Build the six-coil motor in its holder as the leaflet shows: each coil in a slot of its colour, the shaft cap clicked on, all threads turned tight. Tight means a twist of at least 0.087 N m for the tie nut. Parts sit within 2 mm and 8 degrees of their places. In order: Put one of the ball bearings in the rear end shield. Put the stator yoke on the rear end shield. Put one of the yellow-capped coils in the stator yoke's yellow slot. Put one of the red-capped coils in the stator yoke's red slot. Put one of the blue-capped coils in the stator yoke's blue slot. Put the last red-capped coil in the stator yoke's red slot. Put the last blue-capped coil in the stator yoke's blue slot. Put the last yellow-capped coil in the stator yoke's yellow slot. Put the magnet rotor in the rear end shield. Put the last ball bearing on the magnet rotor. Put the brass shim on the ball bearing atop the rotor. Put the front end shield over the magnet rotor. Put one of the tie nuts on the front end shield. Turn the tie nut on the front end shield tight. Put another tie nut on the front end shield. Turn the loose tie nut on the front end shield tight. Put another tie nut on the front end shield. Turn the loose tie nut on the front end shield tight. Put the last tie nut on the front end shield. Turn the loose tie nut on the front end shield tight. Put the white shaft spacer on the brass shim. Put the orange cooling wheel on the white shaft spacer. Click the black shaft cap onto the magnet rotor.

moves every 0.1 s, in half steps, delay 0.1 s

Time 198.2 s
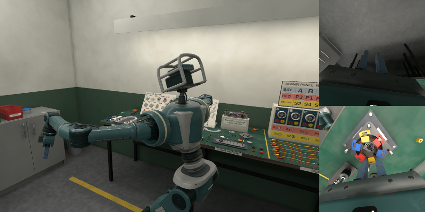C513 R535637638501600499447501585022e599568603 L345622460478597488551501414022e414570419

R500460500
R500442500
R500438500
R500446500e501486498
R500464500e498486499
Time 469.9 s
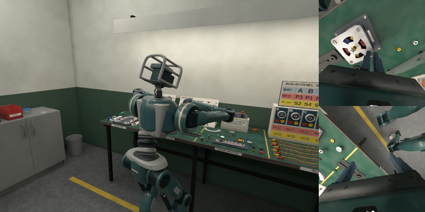C513 R555621572502600500416502446100e612576526 L521633646500600500461500592010e448563645

L500502500500500500507
hold
L500498500
L500492500
L500484500
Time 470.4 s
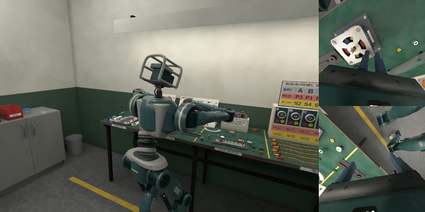C513 R555621572502600500416502446100e612576526 L521633646500600500461500592017e448563645

L500472500
L500460500
L500458500
L500464500
L498476499
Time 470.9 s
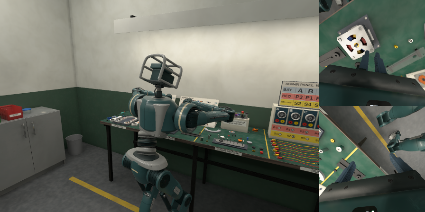C513 R555621572502600500416502446100e612576526 L521625646500600500461500592017e447561644

hold
hold
hold
hold
L489500516500492500500
L473500534500484500503
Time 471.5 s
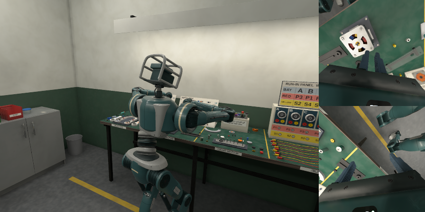C513 R555621572502600500416502446100e612576526 L521622646500600500461500592017e446560644

L458502552500476500500e462504493
L446502563500470500503e461500491
L440502570500466500500
L440500570500466500500
L439502572500466500500
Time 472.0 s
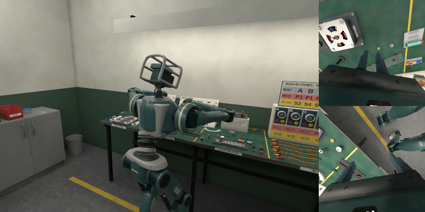C513 R555621572502600500416502446100e612576526 L508623661500600500439500579022e437561642

L442502570500468500503
L448512564500470500500
L458524552500476500500
L474544530500486500500
L490556512
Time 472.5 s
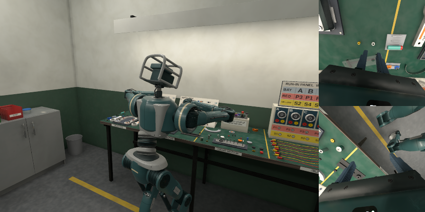C513 R555621572502600500416502446100e612576526 L495626677500600500420501560025e430564640

L499552502
L502538501502500501500
L500522500
hold
hold
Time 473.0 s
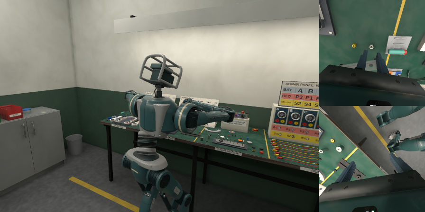C513 R555621572502600500416502446100e612576526 L494637678500600500420500560025e431567641

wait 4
L501516498500500500497
L501534496e504500501
L502548494
L503550497
L501544498
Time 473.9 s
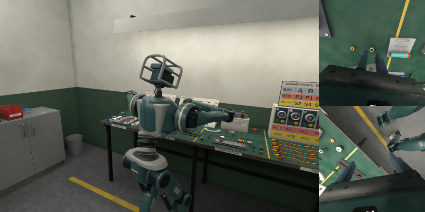C513 R555621572502600500416502446100e612576526 L494642677500600500420500560022e431568641

L500530500
hold
L500504500
hold
L500500500500500500477
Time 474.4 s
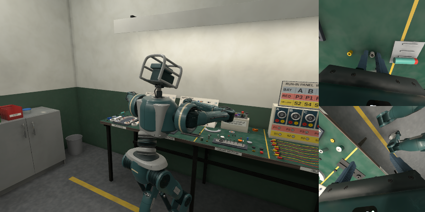C513 R555621572502600500416502446100e612576526 L494649677500600500420500560022e433570642

hold
hold
hold
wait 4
L500482500
L500460500
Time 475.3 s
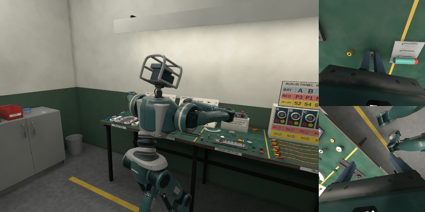C513 R555621572502600500416502446100e612576526 L494649677500600500420500560013e433570642

L498436499
L498422499
L498414499
L498416499
L500430500
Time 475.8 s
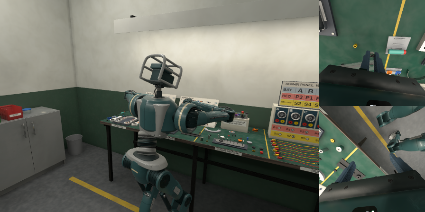C513 R555621572502600500416502446100e612576526 L494633677500600500420500560013e430566640

L500450500
L500474500
hold
hold
hold
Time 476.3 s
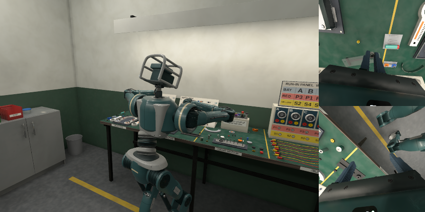C513 R555621572502600500416502446100e612576526 L494621677500600500420500560013e429564640

L514498479500492500500e506492502
L532494455500484500500e510490503
L549488431500478500500e517488505
L558486417499472498500e523488507
L562486410499470498500e533480508
L564486408498468499500
